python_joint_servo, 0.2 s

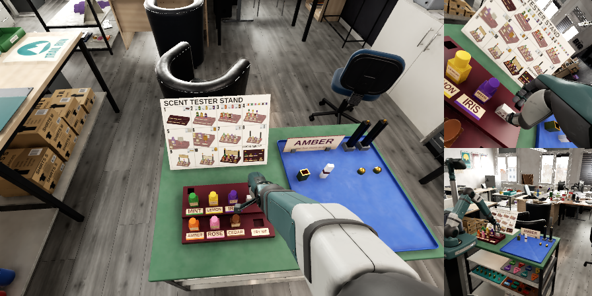R joints -88 32 114 -4 -3, 68 557 100, 3 1 -100, 0 100 1, 27, tips 15 26 125, 21 68 126, 4 69 125. Torso joints 692. Base. Head 87 53. Camera -56 248 776, 3 61 -80, 100 -5 0
arm.servo_j([-1.531, 0.567, 1.985, -0.064, -0.045])
arm.gripper.move(0.027)
arm.move_thumb(0.015, 0.026, 0.125)
arm.move_index(0.021, 0.068, 0.126)
arm.move_middle(0.004, 0.069, 0.125)
torso.move(0.692)
base.move(0.000, 0.000, 0.000)
head.move(1.520, 0.920)

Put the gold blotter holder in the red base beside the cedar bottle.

arm.servo_j([-1.559, 0.521, 1.919, 0.049, -0.057])
arm.gripper.move(0.039)
arm.move_thumb(0.015, 0.020, 0.124)
arm.move_index(0.021, 0.073, 0.126)
arm.move_middle(0.004, 0.074, 0.125)
